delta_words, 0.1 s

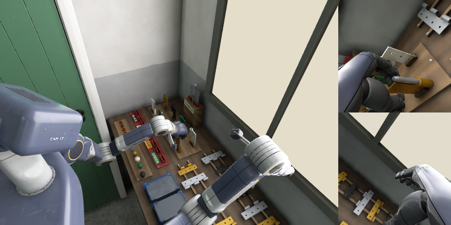R 301 579 354, 0 100 0, 83 0 55, 96, tips 15 -12 123, 21 106 124, 4 106 125, -13 107 122, -28 104 102. L 45 801 711, -11 94 33, -91 4 -42, 21, tips 15 -29 124, 24 -64 125, 7 -65 125, -10 -40 66, -21 -39 59. Base. Camera 1749, 0 66 75, 100 0 0

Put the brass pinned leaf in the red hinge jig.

R right 0 tipaway 0 L right 0 close 9t500495500i500504500m500505500r499500500l499500500
